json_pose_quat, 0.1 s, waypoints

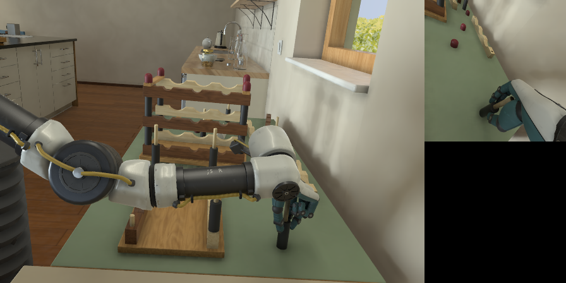R 661 -417 59, 0 0 -100, 98 18 0, 17, tips 15 30 124, 24 62 126, 6 61 125, -10 38 59, -21 40 53. Base. Camera 173 -880 455, 50 81 -32, 86 -50 7
{"arm": {"position": [0.661, -0.417, 0.059], "rotation": [0.001, -0.642, -0.767, 0.000], "gripper": 0.017, "thumb": [0.015, 0.030, 0.124], "index": [0.024, 0.062, 0.126], "middle": [0.006, 0.061, 0.125], "ring": [-0.010, 0.038, 0.059], "little": [-0.021, 0.040, 0.053]}, "base": [0.000, 0.000, 0.000]}

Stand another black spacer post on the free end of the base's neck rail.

{"arm": {"position": [0.660, -0.417, 0.076], "rotation": [0.000, -0.636, -0.771, -0.001], "gripper": 0.002, "thumb": [0.016, 0.042, 0.121], "index": [0.023, 0.055, 0.124], "middle": [0.006, 0.057, 0.123], "ring": [-0.010, 0.038, 0.058]}}
